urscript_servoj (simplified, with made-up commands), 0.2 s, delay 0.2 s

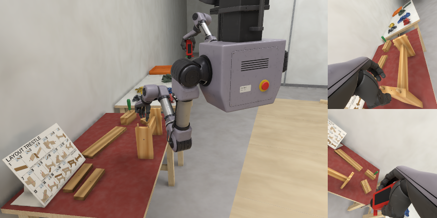R joints 86 -9 52 18 -100 -32, 718 -116 633, 14 -5 -99, 68 74 6, 32, tips -6 20 121, 22 63 123, 5 71 125, -14 78 121, -32 66 109. L joints 8 0 125 -8 -92 4, 474 299 286, 5 7 -100, -99 -15 -6, 42, tips 15 -19 124, 23 -76 126, 5 -76 125, -11 -40 66, -27 -38 59. Torso joints 578. Base. Camera -776 603 801, 89 -30 -34, -34 -94 -6
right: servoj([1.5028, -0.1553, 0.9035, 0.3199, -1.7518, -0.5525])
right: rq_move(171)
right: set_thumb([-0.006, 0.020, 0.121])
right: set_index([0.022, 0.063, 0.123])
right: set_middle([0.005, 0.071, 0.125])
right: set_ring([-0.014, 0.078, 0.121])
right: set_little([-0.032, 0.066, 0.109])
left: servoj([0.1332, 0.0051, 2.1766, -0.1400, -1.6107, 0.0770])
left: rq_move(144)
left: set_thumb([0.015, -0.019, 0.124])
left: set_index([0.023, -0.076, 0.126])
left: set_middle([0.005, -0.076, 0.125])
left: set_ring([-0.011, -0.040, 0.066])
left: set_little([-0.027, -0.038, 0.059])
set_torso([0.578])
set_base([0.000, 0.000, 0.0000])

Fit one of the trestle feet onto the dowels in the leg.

right: servoj([1.5055, -0.1556, 0.9013, 0.3187, -1.7515, -0.5534])
right: rq_move(211)
right: set_thumb([0.012, 0.066, 0.105])
right: set_index([0.020, 0.040, 0.113])
right: set_middle([0.005, 0.054, 0.119])
right: set_ring([-0.011, 0.070, 0.120])
right: set_little([-0.029, 0.066, 0.109])
left: servoj([0.0939, 0.3107, 2.0480, -0.0008, -1.5004, 0.3989])
left: rq_move(57)
left: set_thumb([0.015, -0.001, 0.124])
left: set_index([0.025, -0.092, 0.126])
left: set_middle([0.005, -0.092, 0.125])
left: set_ring([-0.012, -0.040, 0.065])
set_base([0.000, 0.000, 0.0001])
